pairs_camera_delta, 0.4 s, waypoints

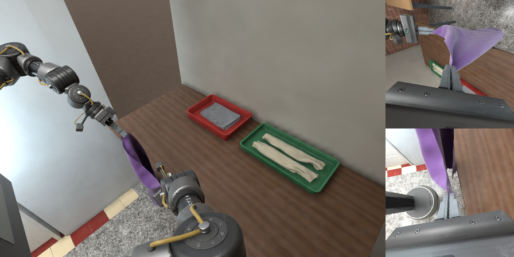R -103 236 774, -26 30 92, 72 -58 39, 2. L -274 22 811, 68 66 32, -40 -3 92, 2. Base. Camera 1755, -9 -72 -68

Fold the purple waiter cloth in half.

R: position x=+1 y=+1 z=-1 rotation rx=-0.5 ry=+1.1 rz=-0.3 grip=-2 | L: position x=+0 y=+2 z=+2 rotation rx=-0.6 ry=-0.4 rz=-1.0 grip=-2 | base forward=+0 left=+0 turn_left=+0.0
